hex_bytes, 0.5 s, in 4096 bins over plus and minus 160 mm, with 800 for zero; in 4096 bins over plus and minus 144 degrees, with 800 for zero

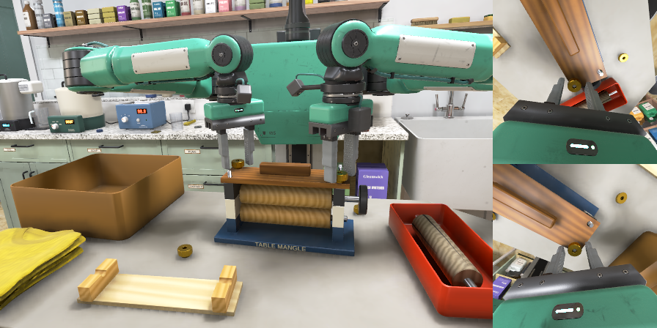R -28 190 664, 0 100 1, -91 1 -41, 41. L 154 188 556, 0 100 0, 79 0 61, 42. Base. Camera 334, -1 29 96, 100 5 0

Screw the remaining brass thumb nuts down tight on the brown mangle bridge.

8218626DC7FF8008039F682C8616DF7FF8017F29EC800800800
